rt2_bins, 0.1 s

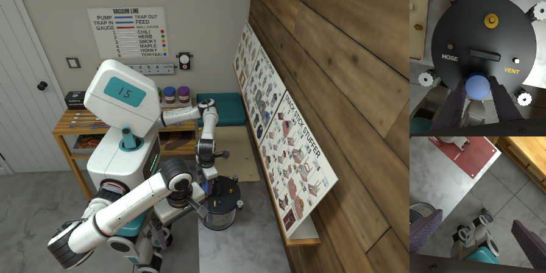R 359 -338 1295, 0 0 -100, -72 -70 0, 128. L 380 -2 1071, 0 0 -100, 52 -85 0, 43. Base. Camera 481 -702 1997, -11 75 -66, 99 15 -1

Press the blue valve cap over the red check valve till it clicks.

0 128 128 128 128 128 128 0 128 128 126 128 128 128 190 128 128 128
